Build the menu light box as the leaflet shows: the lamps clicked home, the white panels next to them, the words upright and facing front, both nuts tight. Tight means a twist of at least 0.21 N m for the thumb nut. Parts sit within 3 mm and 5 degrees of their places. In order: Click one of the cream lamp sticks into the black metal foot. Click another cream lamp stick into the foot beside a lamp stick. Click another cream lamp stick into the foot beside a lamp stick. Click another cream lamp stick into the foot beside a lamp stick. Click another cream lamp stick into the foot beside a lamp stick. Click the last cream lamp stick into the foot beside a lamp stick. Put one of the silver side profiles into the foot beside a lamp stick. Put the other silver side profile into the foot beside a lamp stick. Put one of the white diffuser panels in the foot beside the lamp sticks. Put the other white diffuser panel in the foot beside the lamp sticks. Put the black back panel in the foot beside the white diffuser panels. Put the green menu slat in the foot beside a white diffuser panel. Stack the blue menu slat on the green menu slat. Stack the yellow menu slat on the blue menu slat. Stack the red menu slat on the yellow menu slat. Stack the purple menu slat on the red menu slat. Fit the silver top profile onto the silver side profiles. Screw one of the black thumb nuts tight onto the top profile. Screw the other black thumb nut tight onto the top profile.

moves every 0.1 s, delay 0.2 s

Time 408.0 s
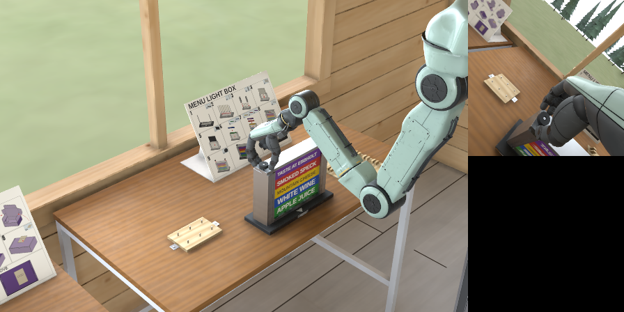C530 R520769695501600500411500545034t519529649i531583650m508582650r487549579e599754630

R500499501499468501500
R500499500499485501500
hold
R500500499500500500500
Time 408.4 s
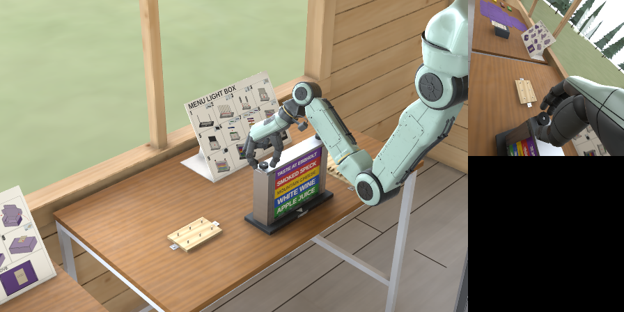C530 R520769696500600500400500503034t519529649i531583650m508582650r487549579e596751639

hold
Rt500503500i500498500m500497500
R500501501t500505500i500496500m500495500
hold
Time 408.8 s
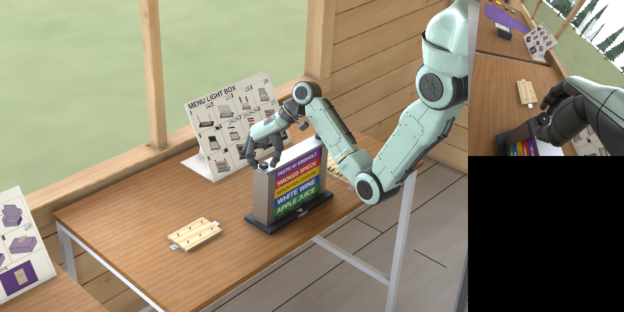C530 R520769696500600500400500503033t519530649i531583650m508582650r487549579e596751639

R501501500t500504500i500496500m500495500
Rt500504500i500496500m500495500
Rt500499500i500496500m500501500
Ri500496501m500501500
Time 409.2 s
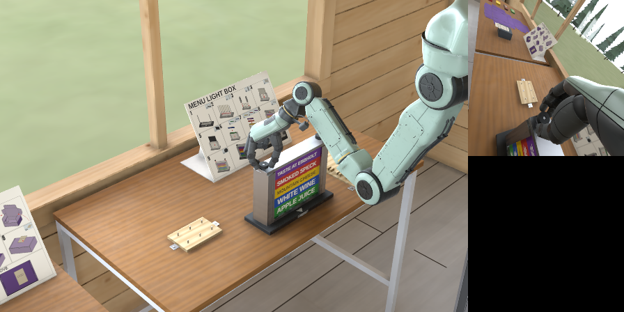C530 R520769696500600500400500503024t519535649i531577650m508577650r487549579e596751639

Rt500501499i499501500m500498499
Rt501514497i499496499m500492498r500500499
Rt502522494i498492497m500489496r500500496
Rt502523493i498489496m500488495
Rt502524492i498489496m499487495r500500496
Rr500500497
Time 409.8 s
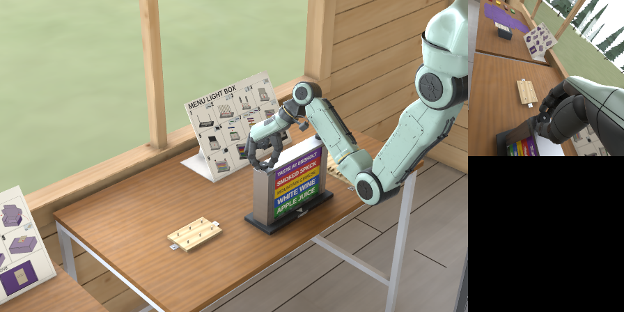C530 R520769696500600500400500503020t519537648i531575650m508576650r487549577e596751639

Rt502525492m499487495r500500497
Rt503526491i499489496r500501497
Rm500486494r500501497
Rt503527490i498488496r500501497
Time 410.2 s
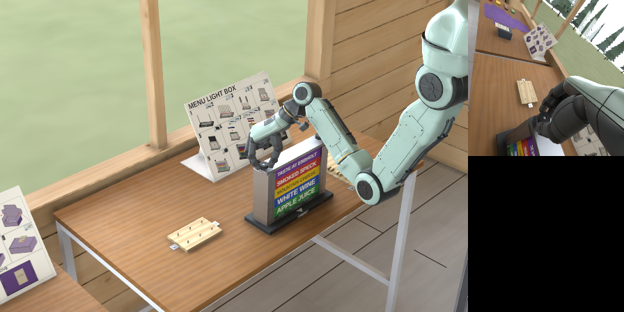C530 R520769696500600500400500503019t519537648i530575649m507576650r487549573e597751639

Rr500501497
R499499500500504499500t502528490
R499499500500510500500i498487496m499485494r499501498
R500499500500515500500t503529489m499485493
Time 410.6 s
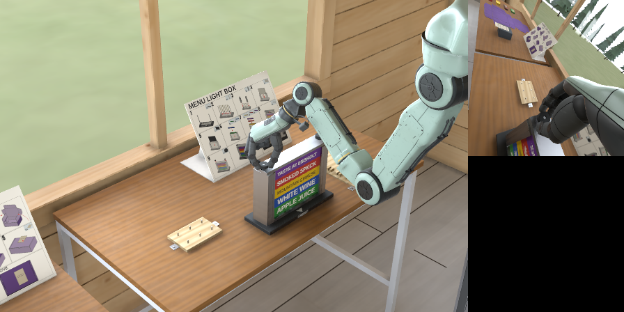C530 R520769696500600500400500504019t520537648i531575649m508576650r487550569e596751638

R500499500501517500500t504532487i497486495m500484493r500501499
R499500500501518500500t506532487
R500499501500518500500i497486495
R500499501500517500500t509532487m499483492
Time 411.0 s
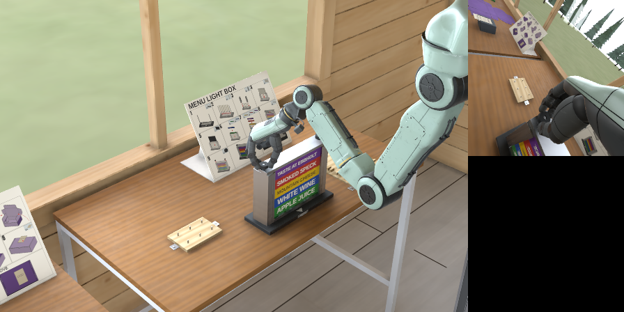C530 R520769696500600500403500526018t516538648i531574649m508575650r486552567e598753633

R500499501501517500500
R500499502501518500500t513532488m498482492
R500499502500518500500
R501499502500518500500t515532488
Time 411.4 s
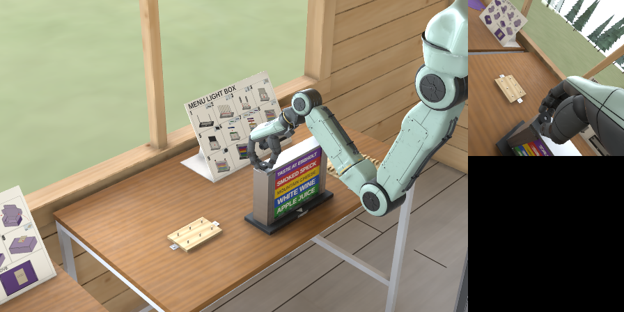C530 R520769695500600500415500552017t512538647i531573649m508576650r486552567e599755629

R501499503500519500500
R501499503500515499500t516532487
hold
R501499502501503500500t517532487m500482492
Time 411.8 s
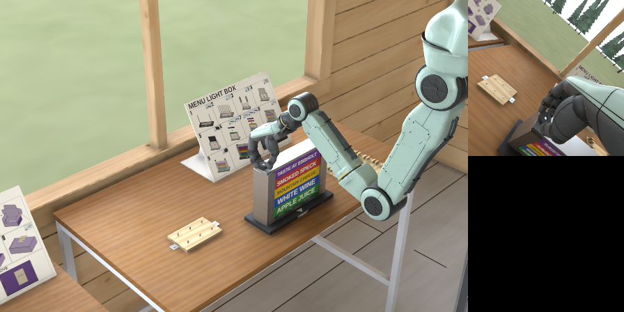C530 R520769695500600499428500570017t512539647i532573649m507576650r486552567e599755627

hold
Rt518532487
Rt510517495i498494498m500490496
R501498503t499500500i499500500m499500500
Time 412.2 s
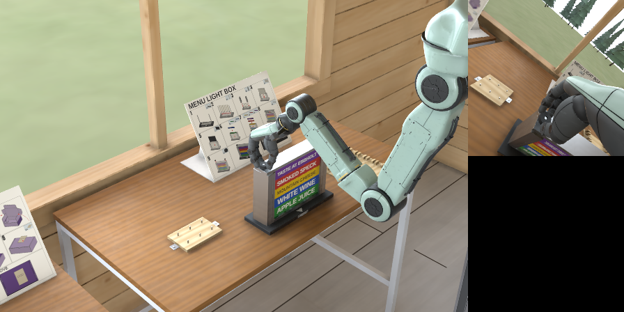C530 R520769695500600500430500572017t512539647i532573649m507576650r486552567e599755626

Ri500501500
Rt501500500m500501500
Rt501501500i500500499
R501499500t501500499i500500499m500502500
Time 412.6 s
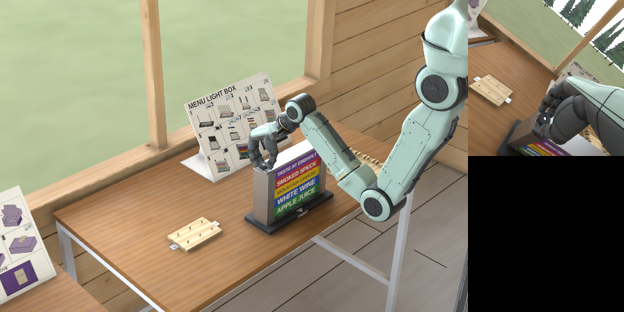C530 R520769696500600500431500573022t512536648i532575649m507577650r486552567e599755626

Rt500496499i500504500m500505500r500500501
R500499500t504491500i499509501m500508500r500498506
Rt506488501i499513501m501510500
R500498500t506489501i499513500m501511500r500499506
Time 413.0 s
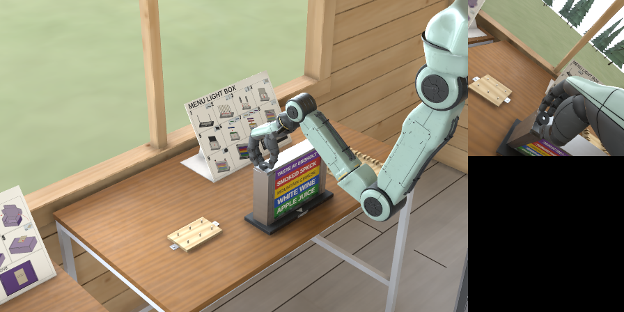C530 R520769696500600500431500573031t513532647i532580649m507582650r487551569e599755626

R500494500t503490501i499511500m501511500r500499506
R500487500t502490500i500510500m501511500r500499506
R501478499t501491500i500508500m500509500r500499504
R500469500m500504500
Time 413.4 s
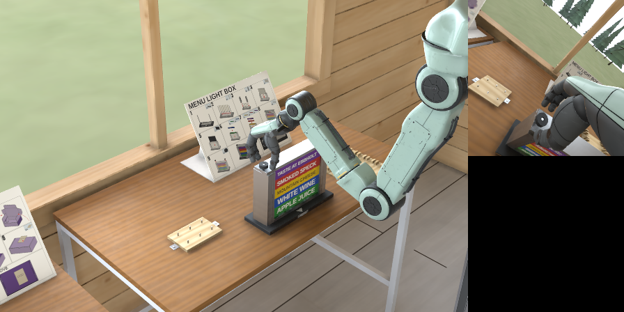C530 R520766696500600500431500573060t519518649i531596650m508597650r487549578e597755627

R500462500
R500458500
R500462500
R500472500499500499500
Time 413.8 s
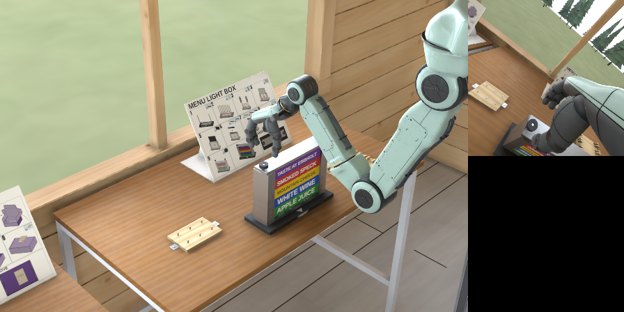C530 R520748696499600501431499573070t519512648i531601650m508601650r487548579e591751634

R500484500
R500493500
hold
hold
